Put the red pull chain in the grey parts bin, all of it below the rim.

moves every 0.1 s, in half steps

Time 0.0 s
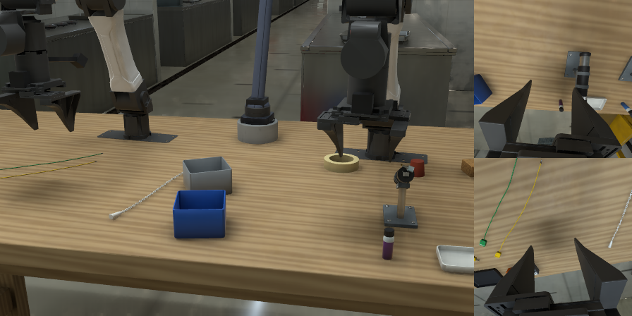C519 R410570511501600501595499469075 L551571466499600502595501470075

L500500500500500500497
L492500499497498500500
L479498496496498501492
L455498493488494502500
L423496488481490502491
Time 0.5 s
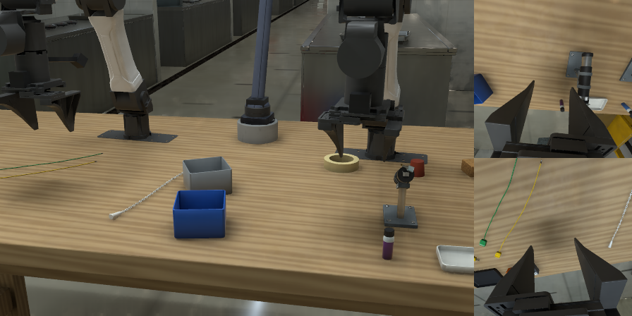C519 R411570511501600501595499469075 L548571466499600501595501470057

L391496480474486503500
L366494472467482504491
L354492464461478506500
L347494457459474507492
L347502457461472506500
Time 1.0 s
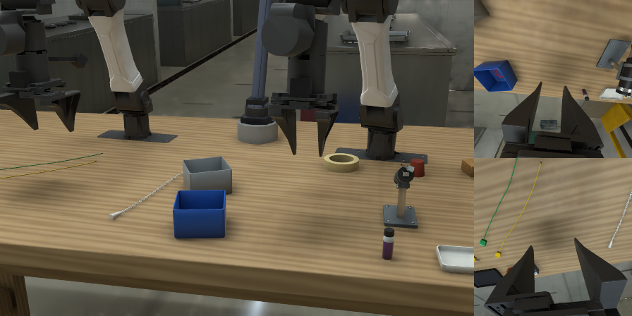C519 R411570511501600501595499469075 L524569464496598483597500475040

L349506458461470506491
L352506458461468506500
L353502460460468504493
L358500459461470506500
L366502459463470505500
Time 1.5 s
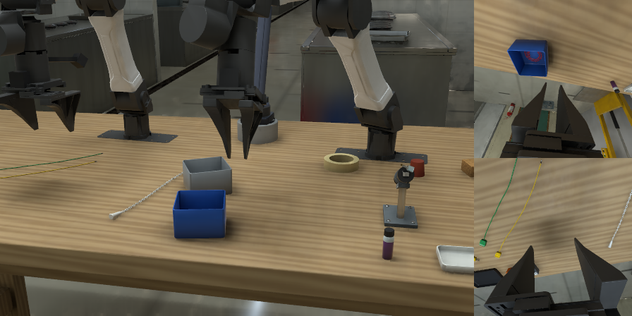C519 R411570511501600501595499469075 L496569459494592462599500486024

L391504468468474502500
L423508475476476499500
L460512486
L491514495494486492497
hold
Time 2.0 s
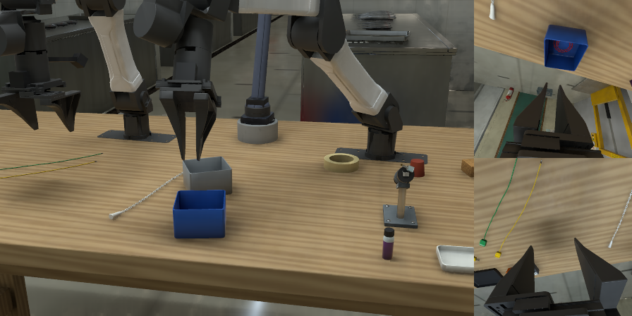C519 R411570511501600501595499469075 L481568456495586450600503494021

hold
hold
hold
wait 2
L509520498503494495500
L516530497508490494500
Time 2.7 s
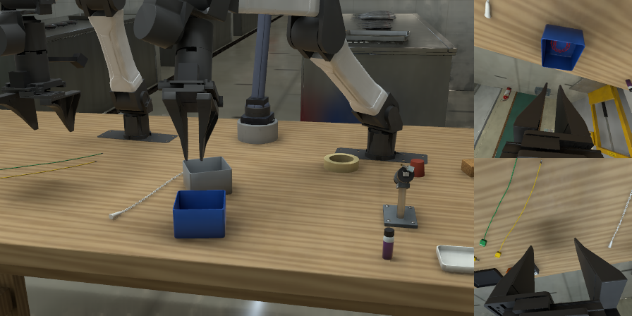C519 R411570511501600501595499469075 L482568456497587450600502496021

L527548498515484493500
L537568501522480492497
L545588502529474492500
L548604508534474491500
L537614511535476489500
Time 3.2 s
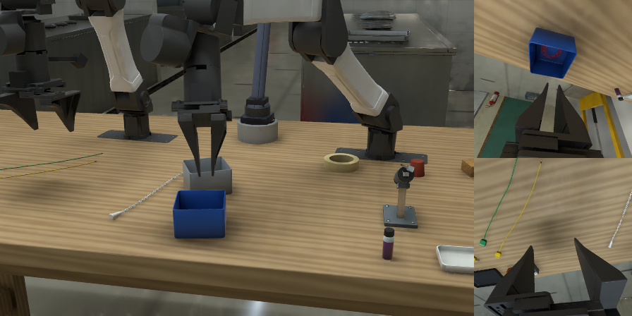C519 R411570511501600501595499469075 L488576455504591458600499507018

L523612515532480492500
L510604515528484493500
L504594515523486494500
L504586515520486496500
L506580511517488496500
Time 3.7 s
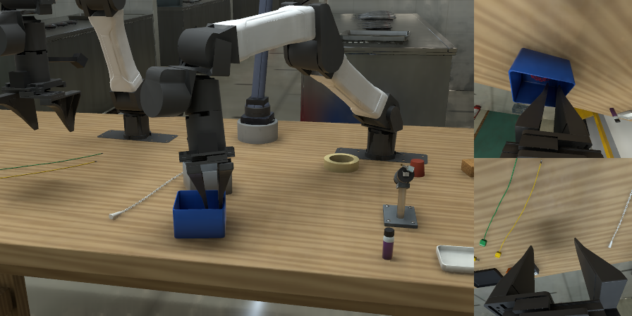C519 R411570511501600501595499469075 L490591456511595471599493515018

L506568508515490496500
L507560505512492496500
L507552505
hold
hold
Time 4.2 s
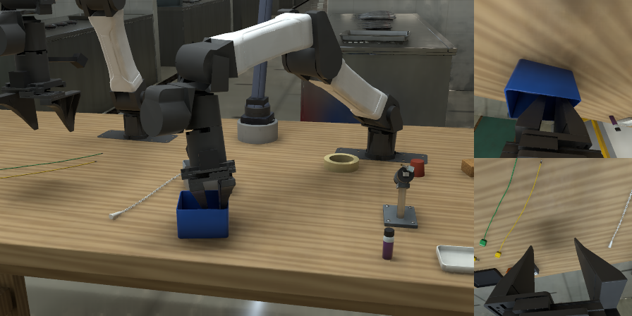C519 R411570511501600501595499469075 L490596457513596474598491516017

L504532502506496498483
hold
hold
hold
hold
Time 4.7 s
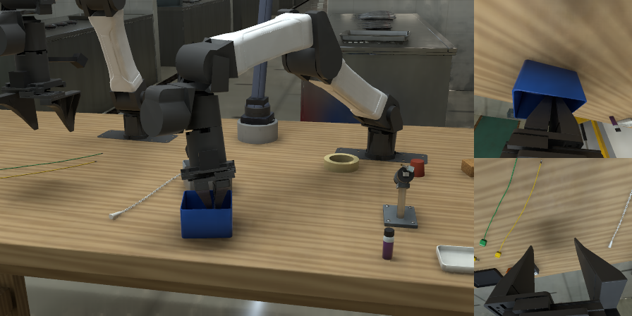C519 R411570511501600501595499469075 L490596457512596474598492517002

L505522503500498497500
L503508503494498499500
L498480501486500501500
L492446499481500502500
L482408494474508503500
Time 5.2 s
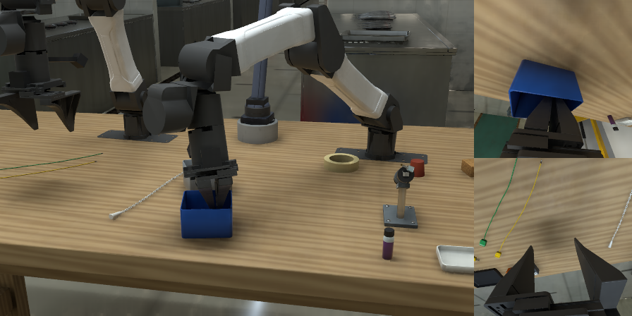C519 R411570511501600501595499469075 L490595457512595471598492517002

L468370492467516507500
L462340492462522510500
L467318491458528511500
L481312492455530508500
L495316494454530504500
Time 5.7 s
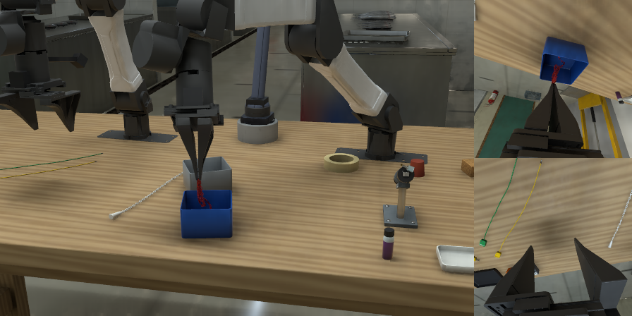C519 R411570511501600501595499469075 L483573457502588453600501505002

L505326493453530500500
L508334494455530498500
L508344494456530500500
L505354493457528501500
L502372493461522503500
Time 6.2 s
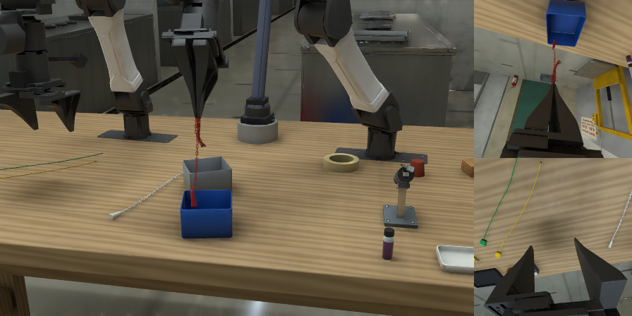C519 R411570511501600501595499469075 L484549457492576435599500489002

L499396493467518504500
L501432494
L499462496484506500500
hold
hold
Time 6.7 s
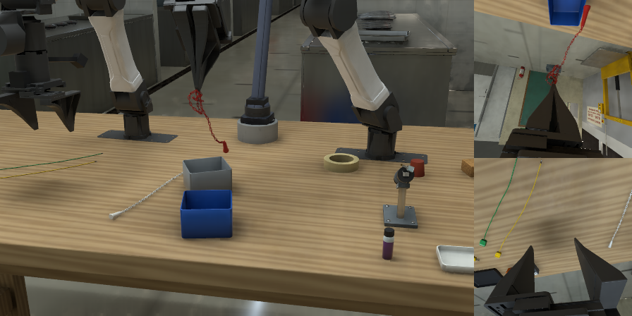C519 R411570511501600501595499469075 L484540456488569429599500483000

hold
hold
L503482500
hold
hold
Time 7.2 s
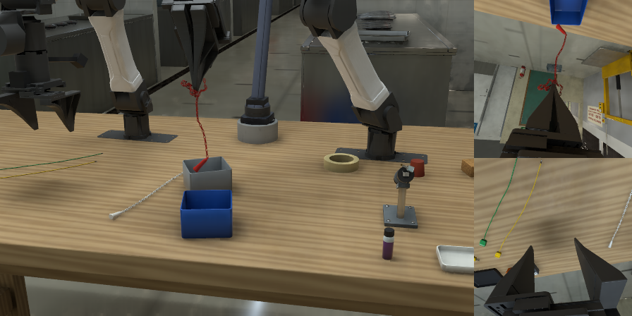C519 R411570511501600501595499469075 L484540456488569428599500483000

L503482500
hold
hold
hold
hold
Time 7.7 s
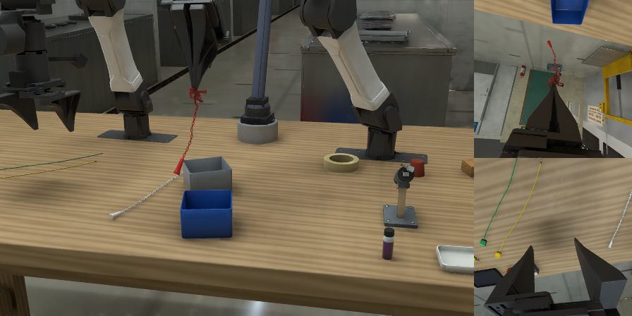C519 R411570511501600501595499469075 L483540456488568428599500483000

hold
hold
hold
hold
hold
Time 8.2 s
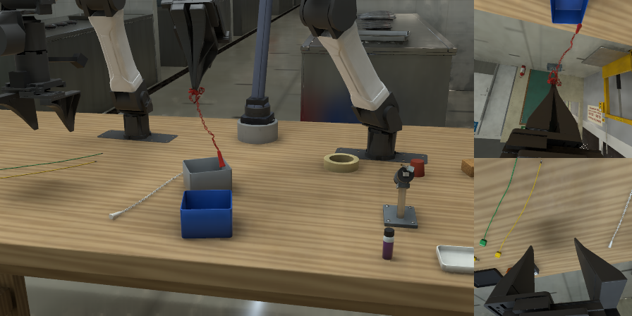C519 R411570511501600501595499469075 L483540456488568428599500483000

hold
hold
hold
hold
hold
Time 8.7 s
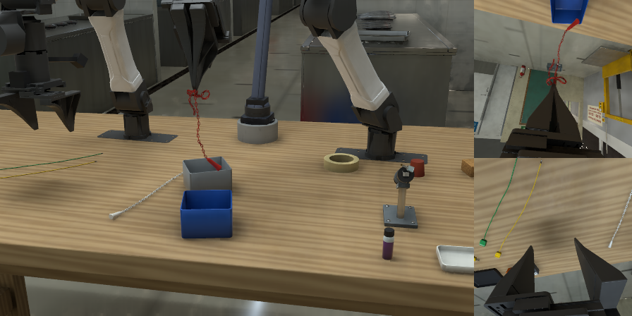C519 R411570511501600501595499469075 L483540456488568428599500483000

hold
hold
hold
hold
hold
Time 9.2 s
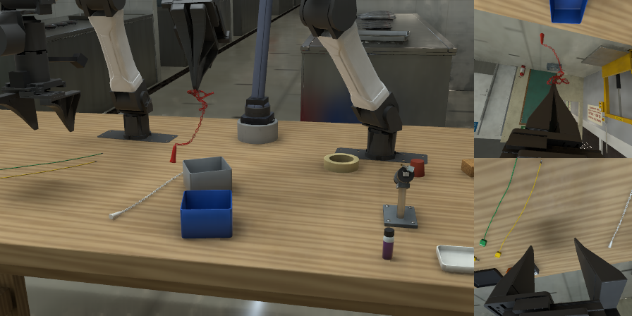C519 R411570511501600501595499469075 L484540456488568428599499483000

hold
hold
hold
hold
hold
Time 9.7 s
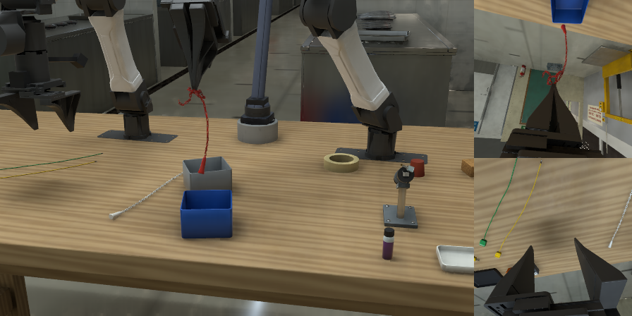C519 R411570511501600501595499469075 L483540456488568428599500483000

hold
hold
hold
hold
hold
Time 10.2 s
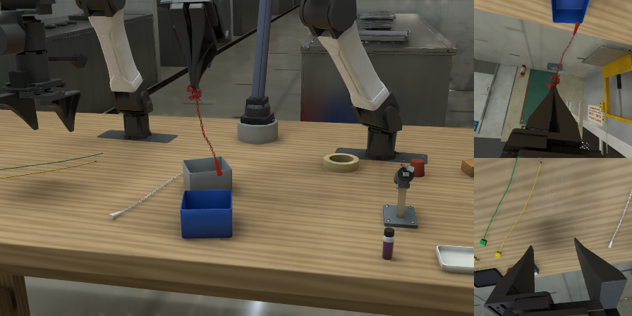C519 R411570511501600501595499469075 L483540456487568428598500483000

hold
hold
hold
hold
hold
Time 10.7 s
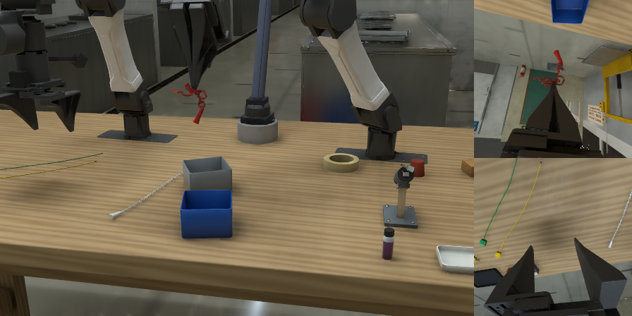C519 R411570511501600501595499469075 L483540456488568428598500483000

hold
hold
hold
hold
hold
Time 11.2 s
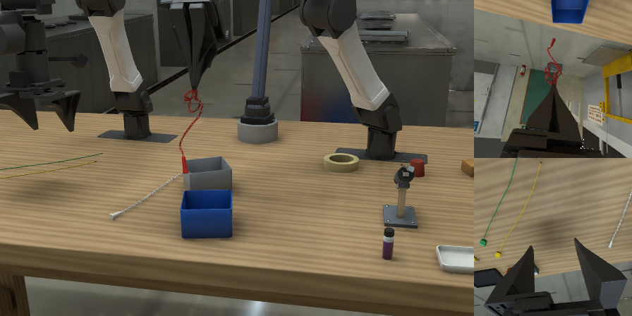C519 R411570511501600501595499469075 L483540456488568428598500483000

hold
hold
hold
hold
hold
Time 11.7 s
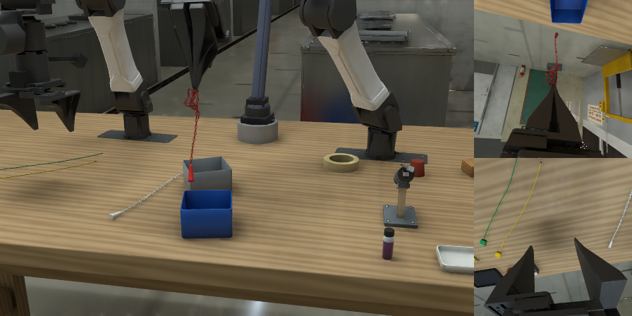C519 R411570511501600501595499469075 L484540456488568427599499483000

hold
hold
hold
hold
hold
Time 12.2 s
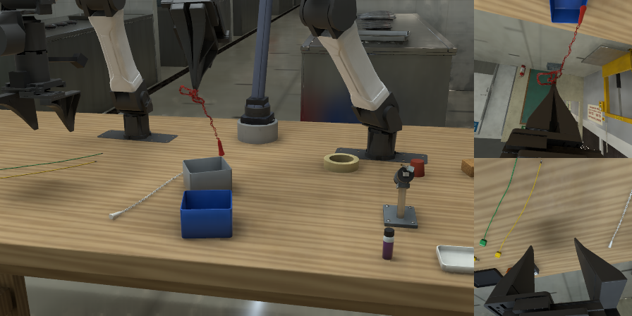C519 R411570511501600501595499469075 L484540456488568427599499483000

hold
hold
hold
hold
hold
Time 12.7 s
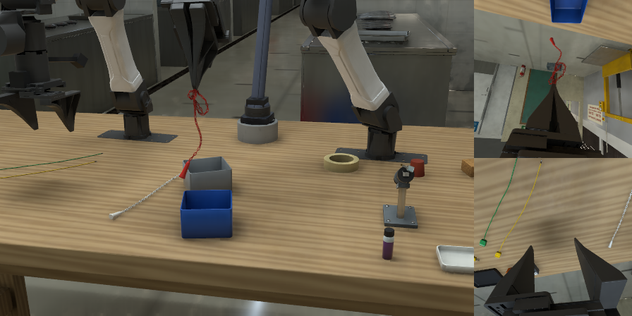C519 R411570511501600501595499469075 L484540456488568427599499483000

hold
hold
hold
hold
hold
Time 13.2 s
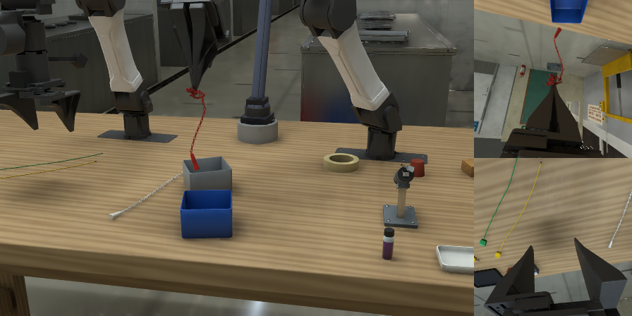C519 R411570511501600501595499469075 L483540456488568427599499483000

hold
hold
hold
hold
hold
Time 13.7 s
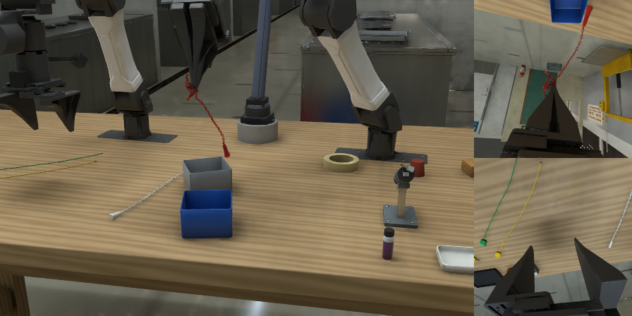C519 R411570511501600501595499469075 L484540456488568427599499483000

hold
hold
hold
hold
hold
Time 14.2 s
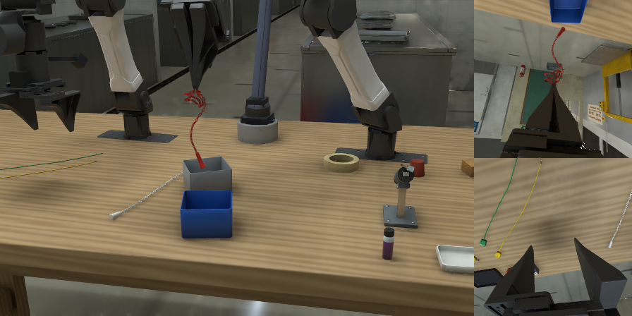C519 R411570511501600501595499469075 L484540456488568427599499483000

hold
hold
hold
hold
hold
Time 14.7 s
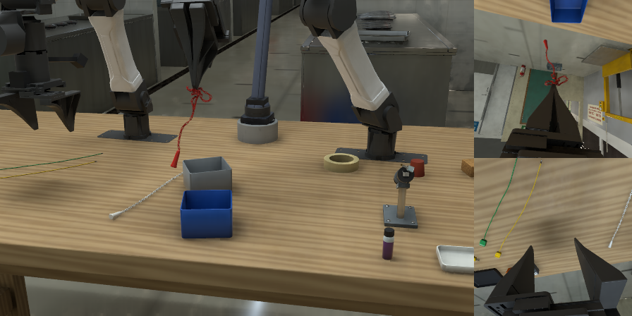C519 R411570511501600501595499469075 L484540456488568427599499483000

hold
L503486510501502502500
L504488520504504502500
L505488537510508500500
L504488559517512499500
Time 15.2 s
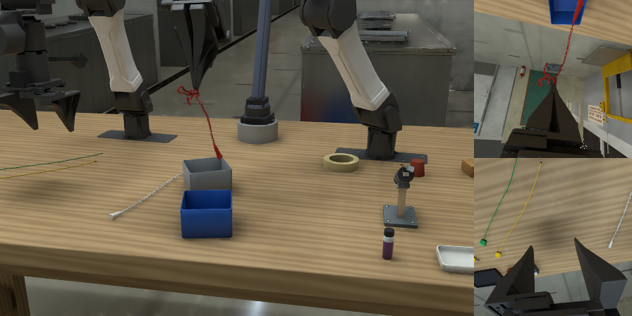C519 R411570511501600501595499469075 L484540457488569429598498482000

L501486587522520498500
L501484612523524499500
L502486638524530498500
L507488657524532498500
L508490656523532497500
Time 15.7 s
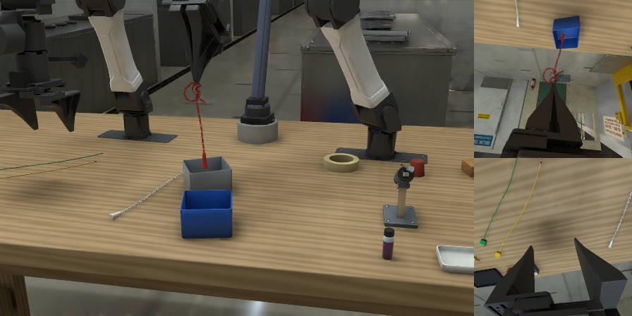C519 R411570511501600501595499469075 L483540477480578440594498467000

L510494642522528495500
L508498617522524495500
L509502593521518494500
L513508570522512492500
L515510550519508492500
